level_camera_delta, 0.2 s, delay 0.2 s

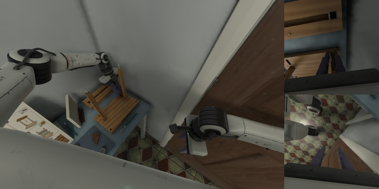R 182 525 118, 0 100 0, 15 0 99, 48. L -156 586 458, 25 95 -18, 58 0 81, 20. Base. Head 14 53. Camera 1351, 0 79 61, 100 0 0

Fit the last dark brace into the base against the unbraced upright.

L500482500500500500500 B500500500 E501500
